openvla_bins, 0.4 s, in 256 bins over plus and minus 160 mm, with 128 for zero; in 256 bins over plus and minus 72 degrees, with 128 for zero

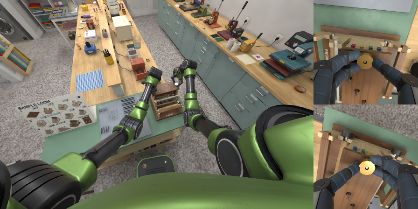R 167 -179 902, 1 54 84, 69 61 -39, 16, tips 0 -17 144, 12 15 145, -12 17 146. L -34 -123 867, 0 54 84, -34 -79 51, 17, tips 0 18 144, 12 -17 146, -12 -14 145. Base. Camera 899, 0 -52 -85

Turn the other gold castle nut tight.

127 128 128 128 108 95 46 128 117 132 128 138 131 128 139 131 127 129 127 128 107 95 47 128 140 132 128 117 131 128 118 131 128 128 128
